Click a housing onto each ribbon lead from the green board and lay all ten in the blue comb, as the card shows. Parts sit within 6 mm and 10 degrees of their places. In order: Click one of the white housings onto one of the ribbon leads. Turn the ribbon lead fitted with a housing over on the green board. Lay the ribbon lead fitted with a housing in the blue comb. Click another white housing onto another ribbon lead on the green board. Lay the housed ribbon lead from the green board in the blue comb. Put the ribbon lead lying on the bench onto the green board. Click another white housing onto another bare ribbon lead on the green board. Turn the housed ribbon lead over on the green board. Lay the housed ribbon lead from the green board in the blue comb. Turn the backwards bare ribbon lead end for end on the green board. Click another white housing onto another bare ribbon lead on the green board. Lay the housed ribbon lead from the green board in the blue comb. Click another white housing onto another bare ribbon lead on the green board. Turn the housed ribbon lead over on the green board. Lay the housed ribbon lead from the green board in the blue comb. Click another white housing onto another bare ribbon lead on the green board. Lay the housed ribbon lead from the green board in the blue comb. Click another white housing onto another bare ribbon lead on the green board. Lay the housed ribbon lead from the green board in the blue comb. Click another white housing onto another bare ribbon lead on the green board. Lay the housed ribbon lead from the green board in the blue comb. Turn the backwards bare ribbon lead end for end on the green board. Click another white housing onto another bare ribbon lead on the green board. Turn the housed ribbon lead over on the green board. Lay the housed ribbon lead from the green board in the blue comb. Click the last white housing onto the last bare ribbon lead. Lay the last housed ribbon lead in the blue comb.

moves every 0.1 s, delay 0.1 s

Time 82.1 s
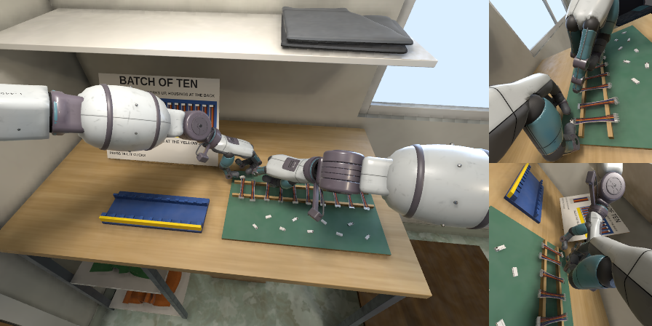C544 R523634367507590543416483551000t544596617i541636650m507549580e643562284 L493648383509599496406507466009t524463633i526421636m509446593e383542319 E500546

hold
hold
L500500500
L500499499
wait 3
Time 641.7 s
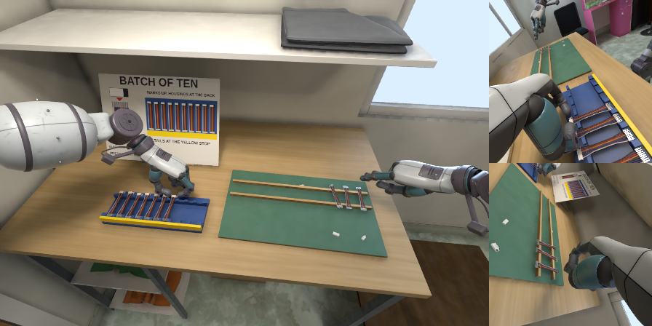C544 R604630357511590542420483557000t544596617i540636650m508549580e667545226 L440648361499598481400500505007t525461633i526422636m509446590e355549296 E500546

L500498500m500500502e501495502
L500496500e500494501
L500493500
L500490500m500500501
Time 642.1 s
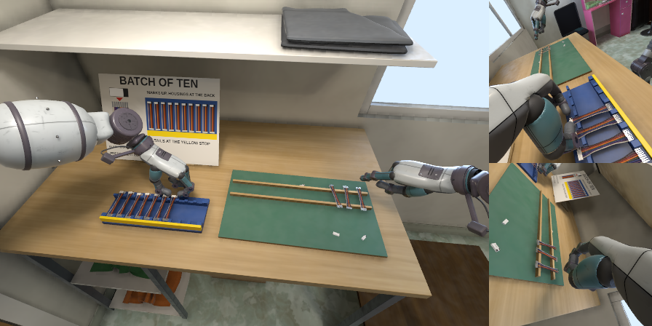C544 R604630357511590542420483557000t544596617i540636650m508549580e667545226 L440647361499598481400500505006t525461633i526422635m509446592e355547296 E500546

L500487500
L500487500
L500491500
hold
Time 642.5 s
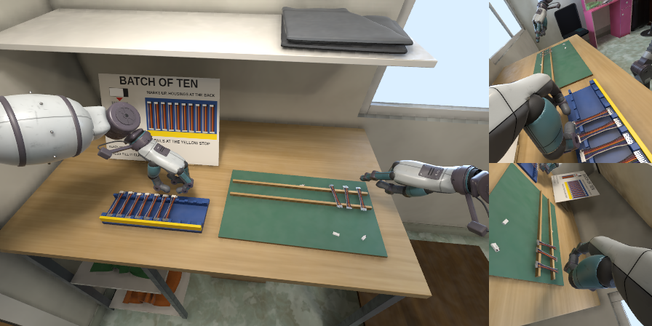C544 R604630357511590542420483557000t544596617i540636650m508549580e667545226 L440642361499598481400500505006t525461633i526422635m509446593e354545295 E500546

hold
hold
L506495501499500500500t500502500i500499500
L516490502499499500500
L535487506498499500500i500499500e516494517
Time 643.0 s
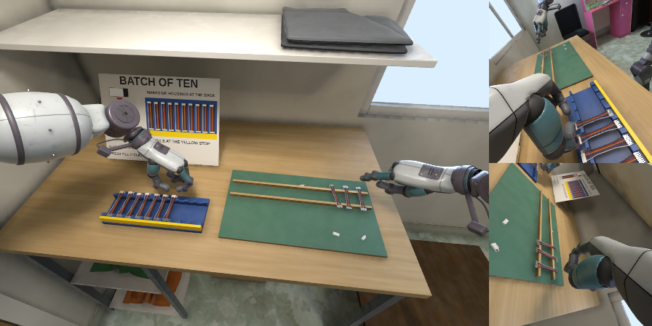C544 R604630357511590542420483557000t544596617i540636650m508549580e667545226 L442641361499598480400500505008t525462633i526422635m509446593e355545296 E500546

L552490508497498500500e527495528
L564493510497498499500e535498533
L567497510497498499500e539502533
L568496510497498499500e542503532
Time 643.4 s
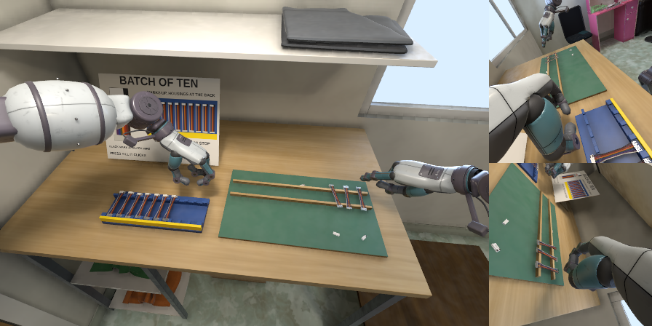C544 R604630357511590542420483557000t544596617i540636650m508549580e667544226 L463637365500597476400501502009t525463633i526421635m509446593e368544308 E500546

L568500509497497499500e544506531
L568502509497497499500e546508529
L568503510497497499500e549509527
L568504511497497498500e551510525
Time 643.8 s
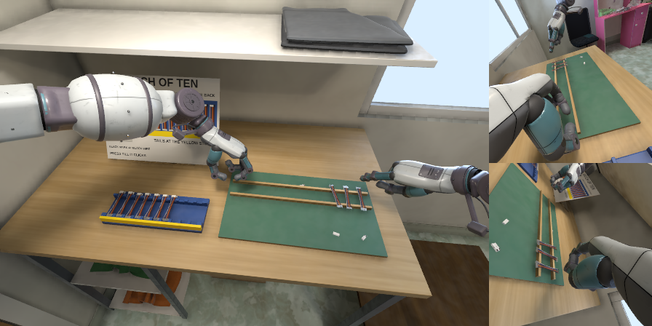C544 R604630357511590542420483557000t544596617i540636650m508549580e667544226 L491637369502596471400502499009t525463633i526421635m509446593e388546321 E500546

L568506510497497498500e553512523
L568509510497498498500e556514520
L567510510498497499500e558515517
L564514510498497499500e558518512
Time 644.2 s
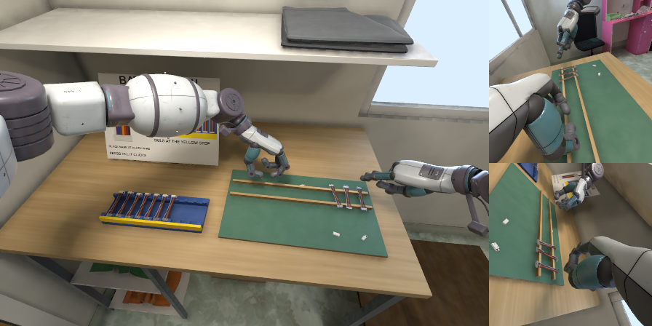C544 R604630357511590542420483557000t544596617i540636650m508549580e667544226 L519639372505594466400503495009t525463633i526421635m509446593e411551329 E500546

L558518509498497499500e555521508
L542520507e541520504
L523518504500499499500e524515501
L508511502500499499500
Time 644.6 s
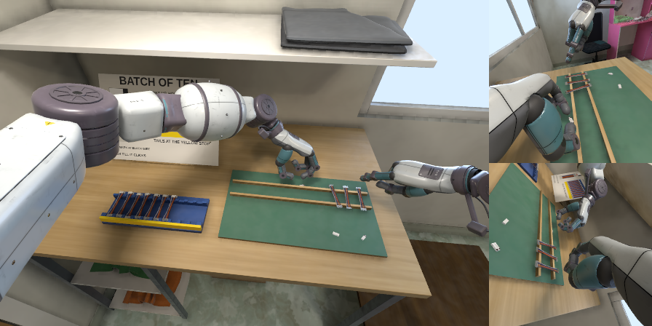C544 R604630357511590542420483557000t544596617i540636650m508549580e667544226 L540646375506593463400503493009t525463633i526421635m509446593e429559332 E500546

hold
hold
hold
L504505500499500499500
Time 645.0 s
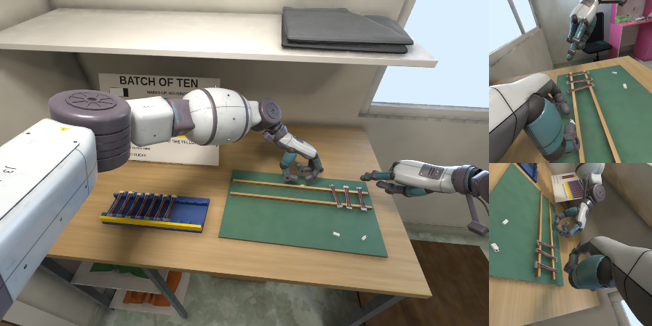C544 R604630357511590542420483557000t544596617i540636650m508549580e667544226 L541648376507593463400504492009t525463633i526421635m509446593e430560332 E500546

L508510501497500499500
L507514500
L504514500
L501511500
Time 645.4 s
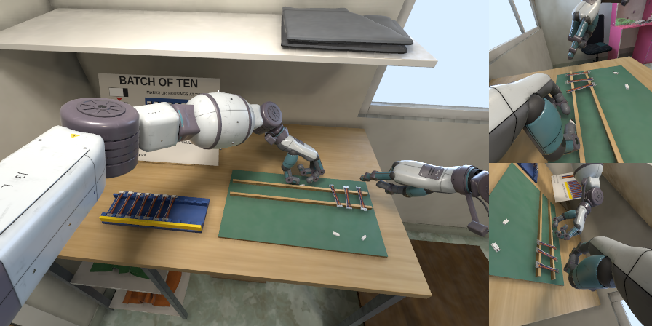C544 R604630357511590542420483557000t544596617i540636650m508549580e667544226 L544652376508591460400505492009t525463633i526421635m509446593e434565331 E500546

L500508500
Lt499500500
hold
Lt498501501
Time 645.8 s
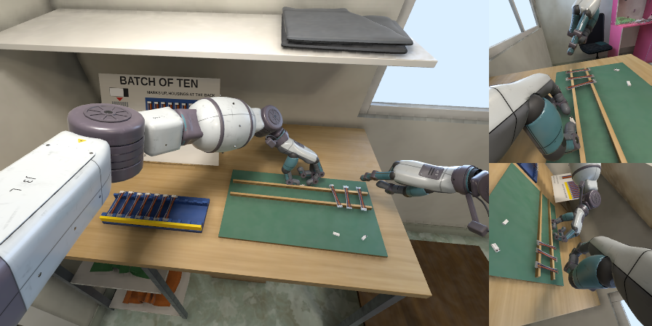C544 R604630357511590542420483557000t544596617i540636650m508549580e667544227 L544653376507592461400505492008t525462632i526421635m509446593e435566331 E500546

hold
Lt498500501i500501500
L500504500t498496501i500505500
Lt499496501
Li501505500
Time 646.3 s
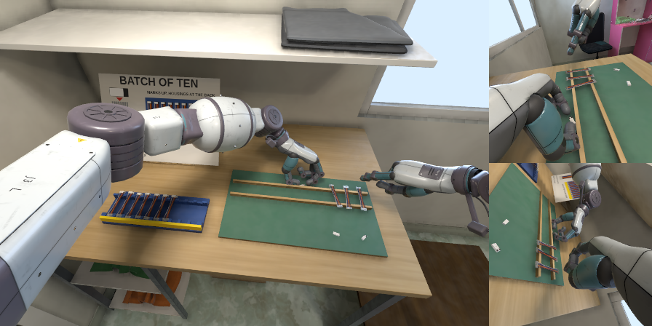C544 R604630357511590542420483557000t544596617i540636650m508549580e667544226 L544653376507592461400504492006t526461633i526424635m509446593e435566331 E500546

Li500505500
Lt498497500i500505500
Lt498497500i500505500
Lt498500500i500501499
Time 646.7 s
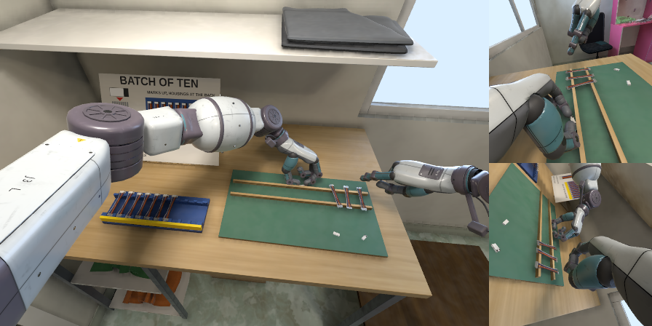C544 R604630357511590542420483557000t544596617i540636650m508549580e667544226 L544653376507592461400504492002t526460633i527429636m509446593e435566331 E500546

Lt499498499i501502498m500500498
Lt499496498i501503497m500501496
Lt499496499i501503498
Lt499495499m500500496
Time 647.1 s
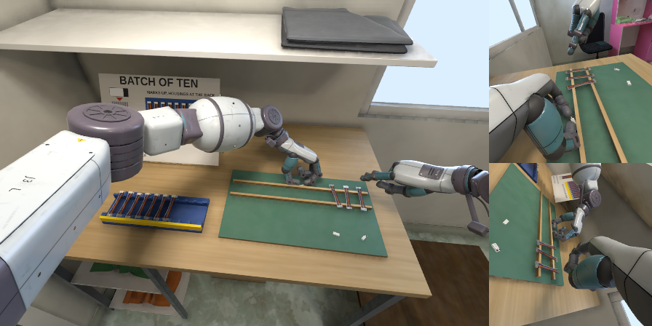C544 R604630357511590542420483557000t544596617i540636650m508549580e667544226 L544653376507592461400504492003t526461632i527429635m509446590e435566331 E500546

Lm500500496
Li500504499m500500496
Lm500500496
hold
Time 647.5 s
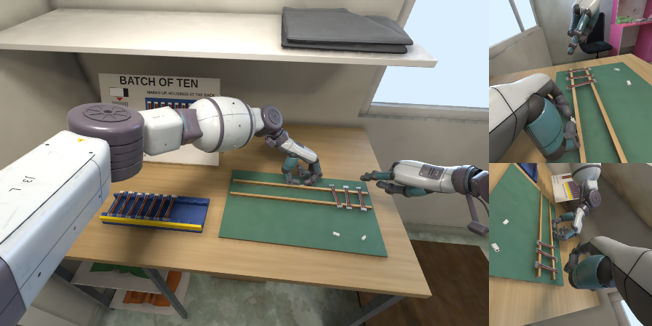C544 R604630357511590542420483557000t544596617i540636650m508549580e667544226 L544653376507592461400504492002t526461632i527429635m509447585e435566331 E500546

Lm500500496
hold
Lm500499497
hold
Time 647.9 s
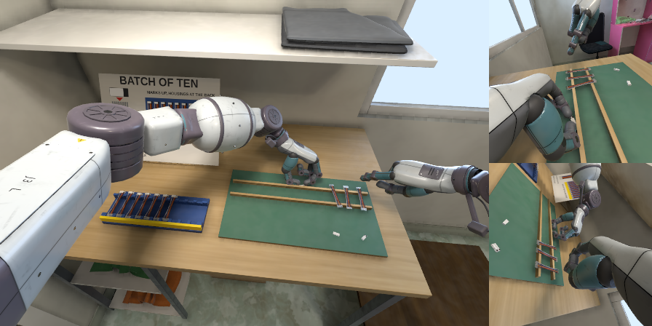C544 R604630357511590542420483557000t544596617i540636650m508549580e667544226 L544653376507592461400504492003t526461633i527430636m509446581e435566331 E500546

L501504499499500500500
Lm500499498
hold
hold
L501504500
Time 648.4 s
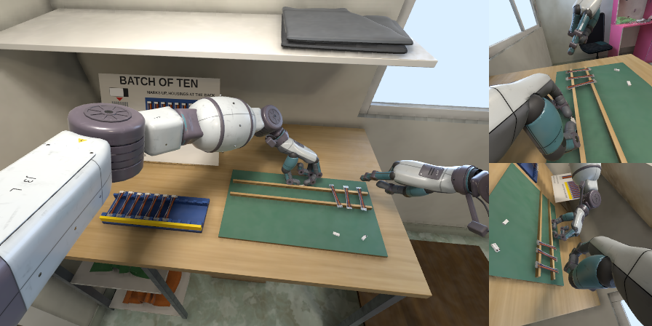C544 R604630357511590542420483557000t544596617i540636650m508549580e667544226 L544653376507591460400504491003t526461633i527430636m509445578e435566331 E500546

L501503501
L501503503
L502502504
L502502506
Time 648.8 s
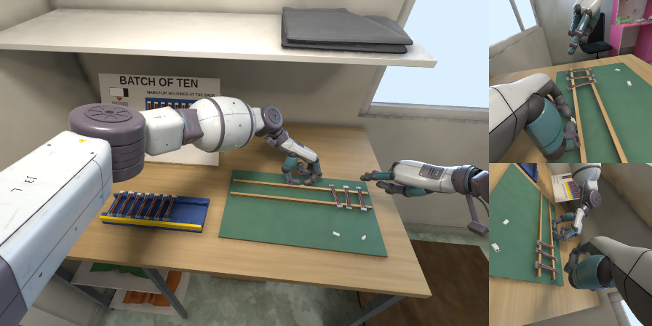C544 R604630357511590542420483557000t544596617i540636650m508549580e667544226 L544653377507591460400504491003t526461633i527429636m509445578e436566331 E500546

L501502507e507500500
L501502506e506499500
L500502506
L500503504
